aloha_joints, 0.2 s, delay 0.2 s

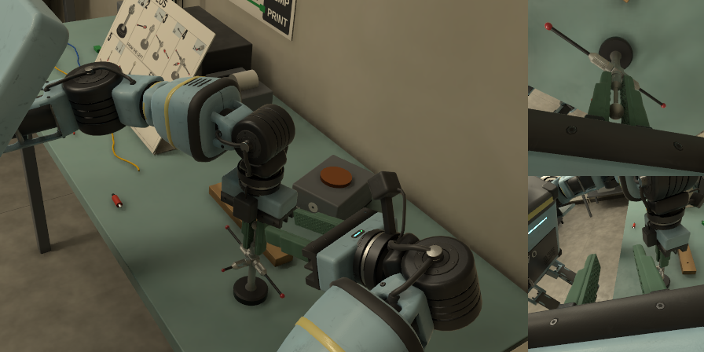R joints 129 28 -72 46 -23 103 -74, 581 -147 297, -41 87 -28, 90 43 1, 40. L joints 134 6 -90 59 -81 97 -91, 609 28 113, 1 0 -100, 58 -81 1, 13. Torso joints 331. Base. Camera 326 -667 779, 31 75 -58, 94 -33 8
[2.331, 0.104, -1.563, 1.035, -1.422, 1.689, -1.582, 0.11, 2.255, 0.495, -1.261, 0.808, -0.410, 1.796, -1.290, 0.37, 0.331, 0.000, 0.000, 0.000]

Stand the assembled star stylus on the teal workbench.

[2.323, 0.108, -1.566, 1.046, -1.426, 1.681, -1.576, 0.36, 2.255, 0.496, -1.261, 0.809, -0.409, 1.796, -1.289, 0.37, 0.330, 0.000, 0.000, 0.000]
